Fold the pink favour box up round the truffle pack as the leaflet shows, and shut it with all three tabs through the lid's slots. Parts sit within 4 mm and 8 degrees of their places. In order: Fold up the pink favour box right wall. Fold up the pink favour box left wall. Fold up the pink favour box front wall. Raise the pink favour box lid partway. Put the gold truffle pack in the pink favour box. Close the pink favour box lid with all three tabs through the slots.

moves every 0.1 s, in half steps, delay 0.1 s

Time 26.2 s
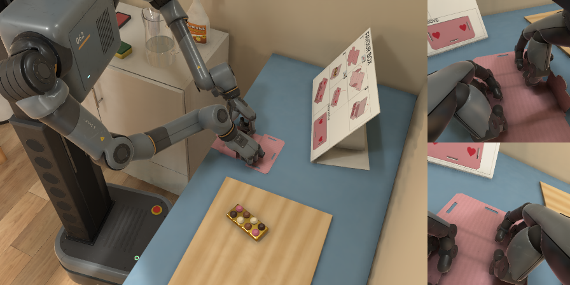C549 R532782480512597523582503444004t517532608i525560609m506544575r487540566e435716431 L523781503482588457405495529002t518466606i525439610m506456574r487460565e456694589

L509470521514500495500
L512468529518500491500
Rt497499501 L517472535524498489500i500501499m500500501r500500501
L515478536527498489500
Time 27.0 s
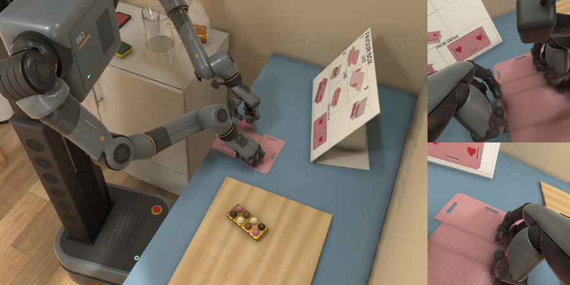C549 R532782480512597523583504444004t517532607i525560609m506544575r487540566e435716431 L527773512491597476404499528004t518468608i525440609m506456575r487460566e456689594

Rt499500501
hold
R499508496i500500499 L503500498
R504506492 L506498495
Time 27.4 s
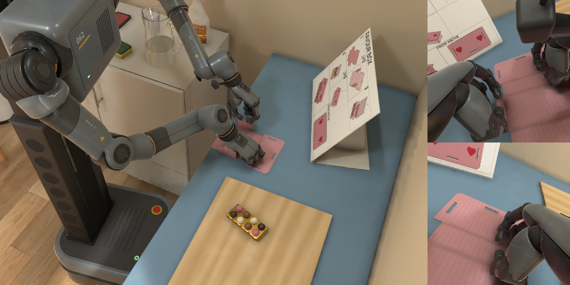C549 R532782480512597523582503444003t517532607i525560609m506544575r487540566e435716431 L528773512491597476404499528004t518468608i525440609m506456575r487460566e456689594

R512504489 L512496493
R516504488t500500501 L517494489
R518506487 L517494489
R518506487 L518492491
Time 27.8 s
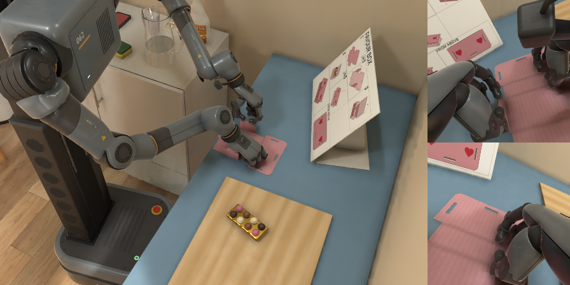C549 R535782478512597523582504443003t517532607i525560608m506544575r487540566e436715431 L531771510491597476404499528004t518468608i525440609m506456575r487460566e458689592

R514504489 L516492491
L509496496
R502506499
Rt500501500
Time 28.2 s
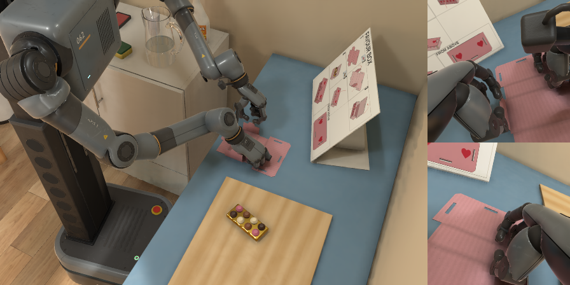C549 R537782477512597523582504443003t517532607i525560608m506544575r487540566e438714431 L533770509491597476404499528004t518468608i525440609m506456575r487460566e460689591

Rt501501500
R500500500t501495501i501505501 L500496500t500504500i501496500
R500484500t501489502i501509501 L502480499t500509500i501490500
R494464499499496498500t500488501 L503470498502504499500t500511500i501488500
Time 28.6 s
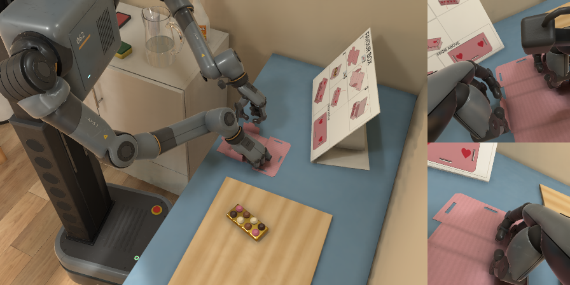C549 R537781477511597523582504443010t518528608i526565609m506544575r487540566e437715431 L533768509491597476404499528009t518472608i526436609m506456575r487460566e460688592

R480446497493486498500t500494500 L510480497504518495500t500509500e527470502
R470444497489478498500 L518496494505532494500
R469458506490472500500t500501499 L522502493506536491500
R470476510490468500500e491502462 L522502493506536491500
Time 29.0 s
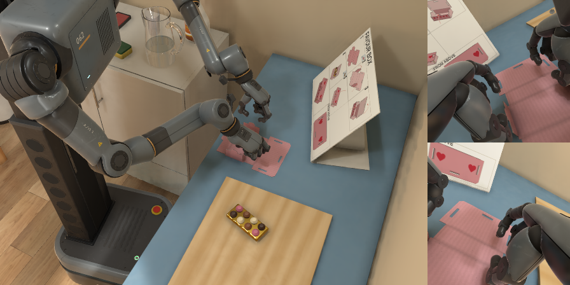C549 R532770477510598518590499457018t518522608i526569609m506544575r487540566e433717423 L536766508492598481412502547022t518480608i526427609m506456575r487460566e467681591

R470488513492466499500 L521502494505534494500
R471492515493468498500 L520502493504534492500
R472496516494468499500 L514502489504536492500
R472496516494466499500 L510502487504536495500
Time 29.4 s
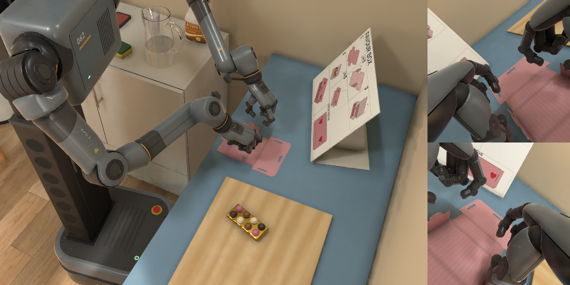C549 R526768480507599515597496477017t518523607i526569609m506544575r487540566e432717417 L540767507494599485425505566022t518480608i526427609m506456575r487460566e474676589

R472496513494466499500 L509502486505536496500
R474498512494470499500 L502504483503534498500
R480500510496476501500 L499504486503528500500
R484500509497480500500 L500502490503522500500e570412407
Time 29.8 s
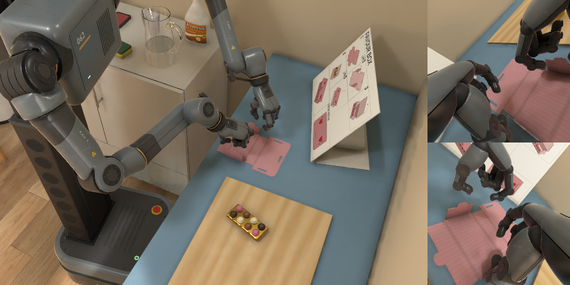C549 R520767483505599511600495503017t518523607i526569609m506544575r487540566e431716411 L541768503493599489448505585022t518480608i526427609m506456575r487460566e492657575

R484498509497480500500 L506498495504520499500
R481500512496476498500 L496502491506526501500e534464426
R479502519494470499500 L494502485504532502500e524482439
R480502520494468499500 L490504480504534502500e519496445
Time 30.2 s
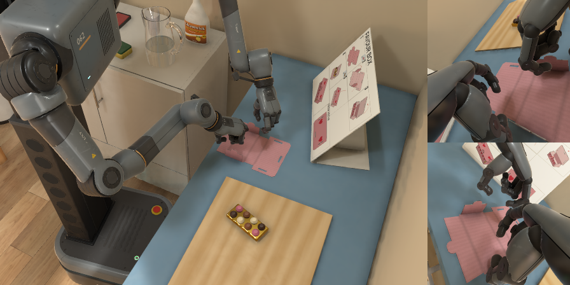C549 R516767486504600508597494522017t518523607i526569609m506544575r487540566e432714407 L542767501492599494465503594022t518480608i526427609m506456575r487460566e500648559

R483504521496468498500 L490506477504536502500e515504451
R485506519497468500500 L489506476502538503500e513514458
R489508521496466501500 L489504476502536503500e509518463
R491510524496466501500 L489504478502536503500e507522470
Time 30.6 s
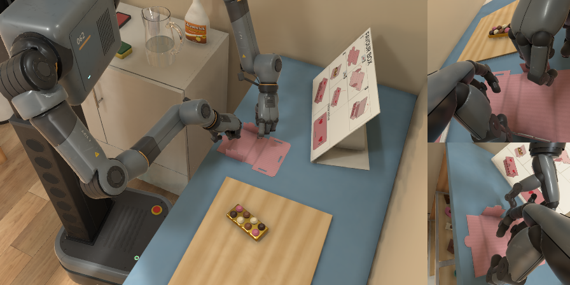C549 R513768490503600506590495543017t518523607i526569609m506544575r487540566e435712405 L540768497489599499490500599022t518480608i526427609m506456575r487460566e502649551

R495512526497468500500e534478499 L486508478502536503500e504528472
R498516527497468500500 L482516483502534506500e502534473
R500516530497466500500 L479522486502532509500e501544472
R499518528496466501500 L476530491500530510500e496550475
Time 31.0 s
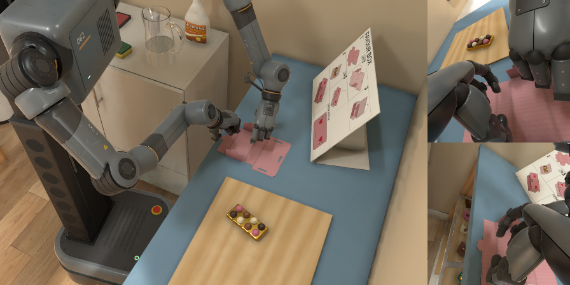C549 R512772496502600503576496565017t518523607i526569609m506544575r487540566e442707405 L536771493486599504517498599022t518480608i526427609m506456575r487460566e503655544

R501516527497468500500 L476532495500526510500e493550478
R500510520500478500500 L480524497500516507500e494540489
R500502507 L492510499500506503500e496516498
hold
